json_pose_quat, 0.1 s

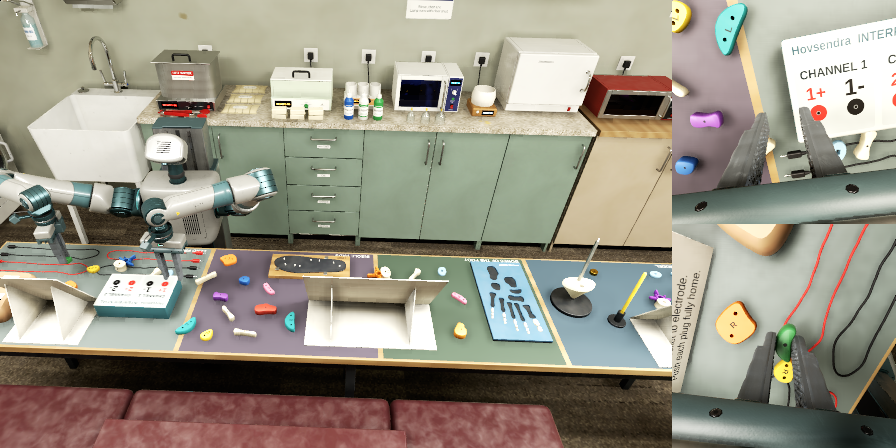R 413 -336 85, 0 0 -100, -99 -16 0, 19. L 545 92 121, 1 0 -100, -10 -100 0, 36. Base. Camera 1639 585 1178, -79 3 -61, 3 100 2
{"right": {"position": [0.413, -0.336, 0.085], "rotation": [0.001, -0.761, 0.649, -0.001], "gripper": 0.019}, "left": {"position": [0.545, 0.092, 0.121], "rotation": [0.000, -0.999, 0.048, -0.003], "gripper": 0.036}, "base": [0.000, 0.000, 0.000]}

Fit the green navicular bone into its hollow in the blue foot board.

{"right": {"gripper": 0.000}, "left": {"position": [0.496, 0.063, 0.106], "rotation": [0.001, -0.999, 0.050, 0.000], "gripper": 0.043}}
